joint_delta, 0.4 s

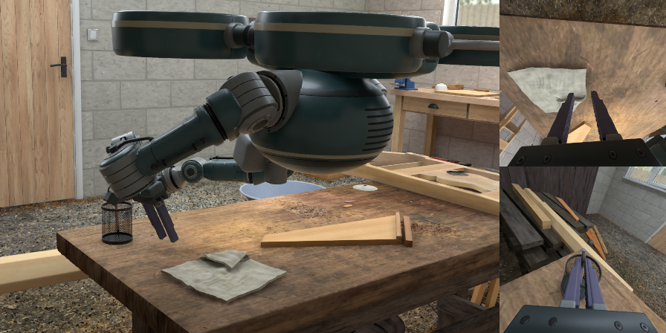R joints 37 -16 -17 45 0 -20 164, 566 48 838, 83 38 -41, 49 -85 21, 6. L joints 46 41 -57 96 80 -82 -50, 319 107 812, -11 -40 -91, 99 -8 -9, 32. Torso joints 523. Camera -660 1008 1253, 62 -75 -20, -77 -64 4

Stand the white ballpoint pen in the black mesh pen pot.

R502499502490498505499516 L500500500501500500501500
